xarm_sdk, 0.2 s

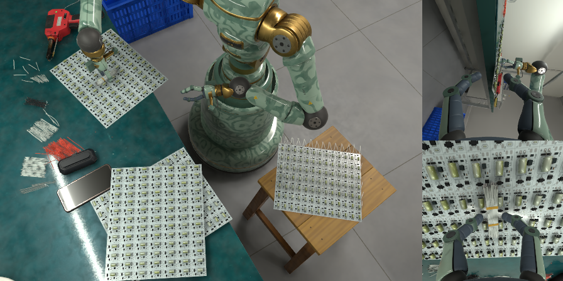R 417 -271 766, 0 0 -100, 17 99 0, 23, tips 0 -17 96, 0 17 97. L 320 -29 755, 64 -76 -14, 9 -11 99, 28, tips 0 19 96, 0 -19 97. Camera 777 395 1738, -35 -24 -91, -58 81 0
right.set_servo_cartesian([417.1, -270.7, 766.0, -179.8, -0.2, 170.5])
right.set_gripper_position(233)
right.move_thumb(0.0, -17.2, 96.0)
right.move_index(0.0, 16.5, 96.8)
left.set_servo_cartesian([319.9, -28.6, 755.2, 98.2, 0.0, 40.1])
left.set_gripper_position(284)
left.move_thumb(0.0, 19.4, 96.2)
left.move_index(0.0, -19.2, 96.5)

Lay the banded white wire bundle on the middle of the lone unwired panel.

right.set_servo_cartesian([417.0, -270.7, 766.0, -179.9, -0.2, 170.5])
right.set_gripper_position(254)
right.move_thumb(0.0, -18.5, 96.0)
right.move_index(0.0, 18.4, 96.8)
left.set_servo_cartesian([320.1, -29.5, 755.3, 98.3, 0.0, 40.1])
left.set_gripper_position(285)
left.move_thumb(0.0, 19.6, 96.2)
left.move_index(0.0, -19.6, 96.4)
